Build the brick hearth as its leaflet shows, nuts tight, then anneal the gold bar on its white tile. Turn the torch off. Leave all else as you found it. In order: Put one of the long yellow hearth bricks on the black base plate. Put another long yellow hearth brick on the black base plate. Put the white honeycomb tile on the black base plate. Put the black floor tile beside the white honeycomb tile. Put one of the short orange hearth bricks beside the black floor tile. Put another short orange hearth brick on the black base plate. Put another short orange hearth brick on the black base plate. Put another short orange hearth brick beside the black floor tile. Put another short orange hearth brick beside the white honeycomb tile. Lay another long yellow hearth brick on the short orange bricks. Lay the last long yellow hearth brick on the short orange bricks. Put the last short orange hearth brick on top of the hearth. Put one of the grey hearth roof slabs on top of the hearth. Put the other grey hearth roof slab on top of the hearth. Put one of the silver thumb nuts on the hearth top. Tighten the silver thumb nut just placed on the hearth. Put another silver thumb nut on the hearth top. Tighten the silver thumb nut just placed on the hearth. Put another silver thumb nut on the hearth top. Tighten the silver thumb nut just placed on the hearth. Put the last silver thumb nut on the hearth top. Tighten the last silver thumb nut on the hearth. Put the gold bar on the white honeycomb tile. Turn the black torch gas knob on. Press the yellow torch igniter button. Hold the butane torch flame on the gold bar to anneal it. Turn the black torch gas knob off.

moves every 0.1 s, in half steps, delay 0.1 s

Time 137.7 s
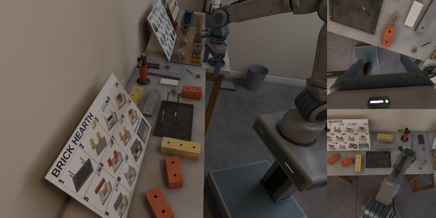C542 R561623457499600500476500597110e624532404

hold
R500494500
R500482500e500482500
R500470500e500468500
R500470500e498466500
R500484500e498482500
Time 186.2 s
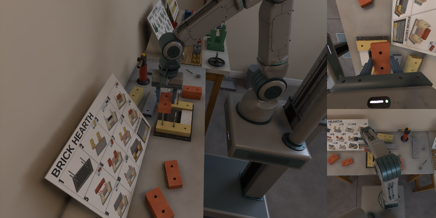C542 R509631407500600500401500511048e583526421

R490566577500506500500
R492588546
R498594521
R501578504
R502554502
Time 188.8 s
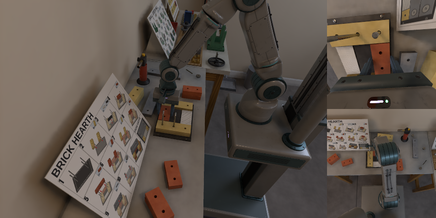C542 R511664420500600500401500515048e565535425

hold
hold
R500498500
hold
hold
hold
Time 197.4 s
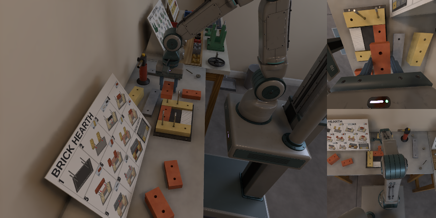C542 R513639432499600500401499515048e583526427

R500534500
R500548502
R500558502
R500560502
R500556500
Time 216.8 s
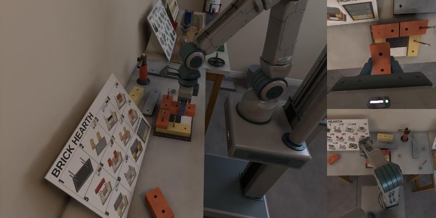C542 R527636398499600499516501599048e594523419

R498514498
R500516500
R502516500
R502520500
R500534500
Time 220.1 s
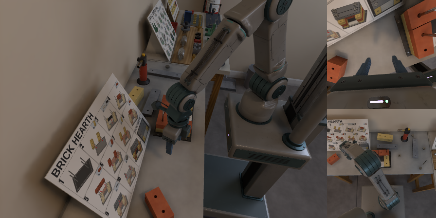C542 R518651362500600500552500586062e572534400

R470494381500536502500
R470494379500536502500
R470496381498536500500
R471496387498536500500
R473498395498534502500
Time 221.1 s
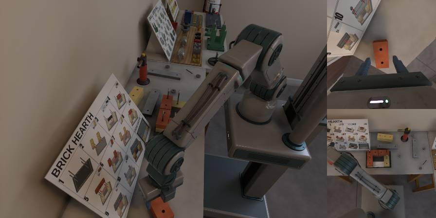C542 R506651315500600500587500550065e563555372

hold
hold
R500514500
R502528500
R502538500
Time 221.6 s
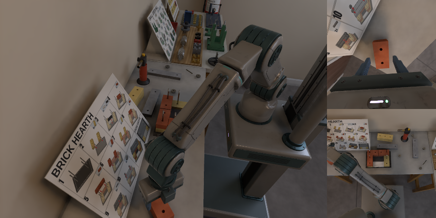C542 R507653315500600499587500550065e562555372

R502536500
R500532500
R500528500
R500518500
hold
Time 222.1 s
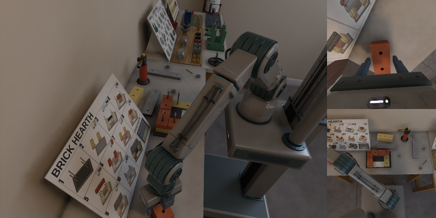C542 R507662315500600499587500550065e561558370

hold
R500498502500500500460
R500498500500500500460
R500500500500500500460
R500500500500500500490
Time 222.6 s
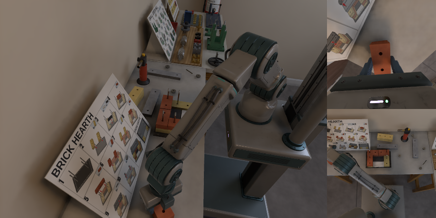C542 R507662315500600499587500550048e561559370

R500500500500500500490
R500500500500500500490
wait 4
R500482502
R501460506
R504432522
R510416543500498500500
R515424572500488500500
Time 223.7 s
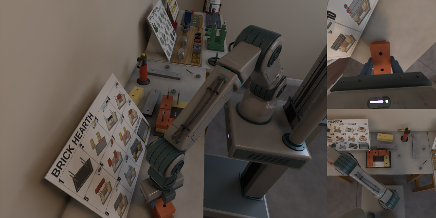C542 R507653318500600499587500550048e562555372

R521442594500476500500
R524464609502472500500
R525474613502472500500
R527482615502474498500
R527482615500476498500
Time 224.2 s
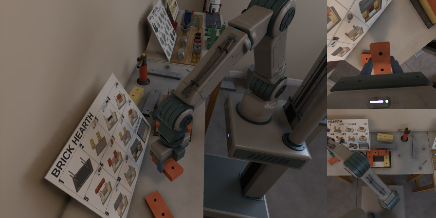C542 R512642342499600500575501566048e571539389

R527482615500476500500
R527482615500476500500
R527482615502476500500
R525482615502476498500
R525482615502476498500
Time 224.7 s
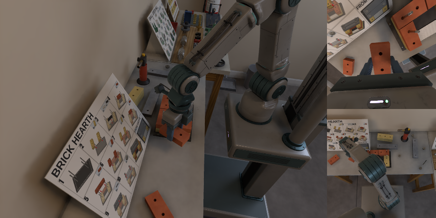C542 R519638371499600499559501581048e581529406

R527482615500476498500
R527482615500476500500
R527482613500476500500
R525484613500476500500
R525484613502476500500
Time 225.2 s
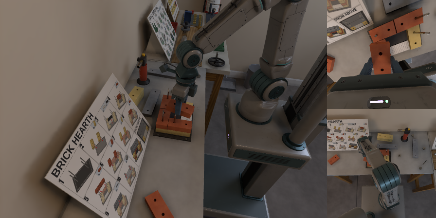C542 R525634400500600499541501591048e593523418

R525482615502474500500
R527484613500472500500
R526496609500474500500
R522508600500478500500
R515524569
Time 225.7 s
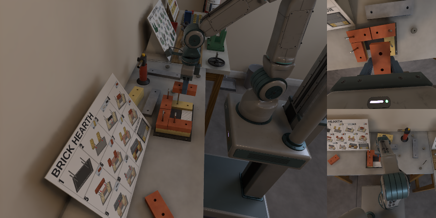C542 R531631428499600499519501598048e603521424

R509530537502494500500
R503524514
hold
hold
hold
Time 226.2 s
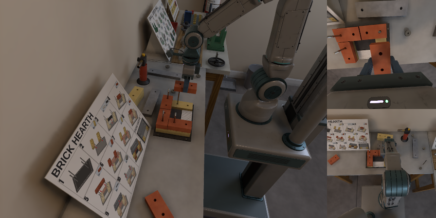C542 R533636435499600500515500599048e601522425

R500504500
R500508502
R502514502
R500514500
R500516500
R500520500
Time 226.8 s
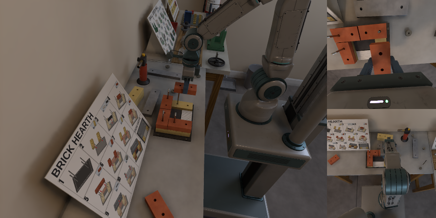C542 R533638436499600500515500599048e599522425

R502534500
R502548500
R500558500
R500562500
R502556500
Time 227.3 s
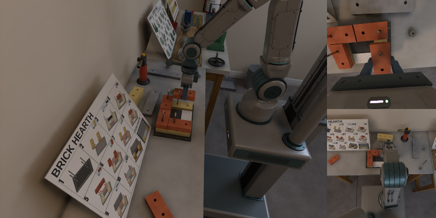C542 R533649436499600500515500599048e591524425

R500546500
R500532500
R500520500
R500508500
hold
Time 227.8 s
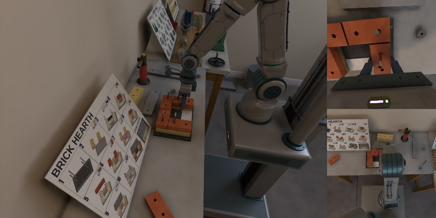C542 R533659435499600500515500599048e581527426

hold
R500502500502500500511
hold
hold
hold
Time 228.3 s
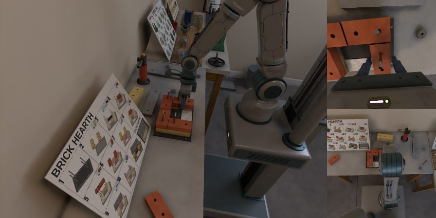C542 R533660435499600500515500599059e580527425

hold
hold
R496482501
R490466502498498500500
R472458505500484500500
R452466507500468498503
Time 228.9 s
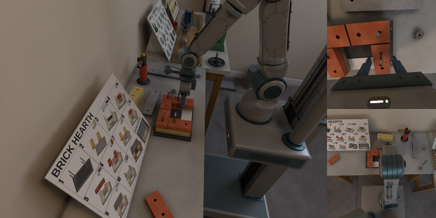C542 R532656436499600500514500599059e583526425

R425478510500448498500
R405488513500434500500
R393492517500426500500
R389494516500424500500
R387496515500424500500
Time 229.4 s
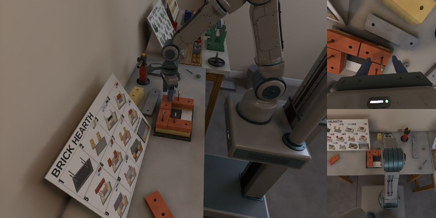C542 R510651438500600500464500593062e575530428

R387496515500424500504
R387494515500424500500
R391494516500426502500
R409496513498430502500
R431500511500438502500
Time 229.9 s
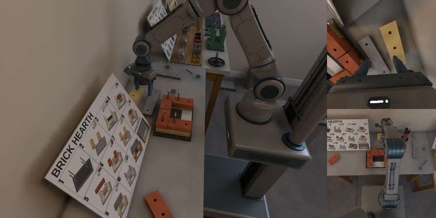C542 R482650442500600500414500552066e557541435

R448508507500460500500
R462514503
R478512502
R492504501500500502500
R500500500
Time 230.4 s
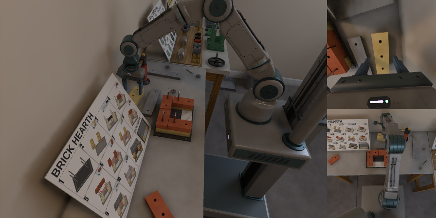C542 R472652443500600500405501530066e549549439

hold
hold
R500512500
R500526502
R500536502
